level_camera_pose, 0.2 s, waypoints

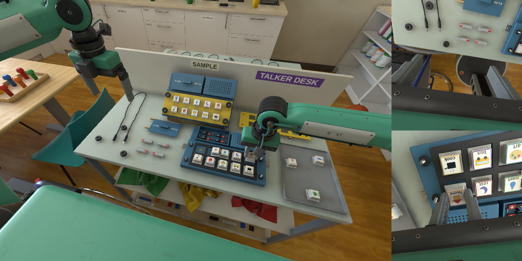R 205 503 312, 0 100 -1, -97 0 25, 27. L -250 290 394, 0 100 0, 97 0 -26, 110. Base. Camera 568, 0 76 65, 100 0 0
R551626328500600499403500525027 L438572348500600500597500474110 B500500500

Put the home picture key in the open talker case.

R551630328500600500403500525020
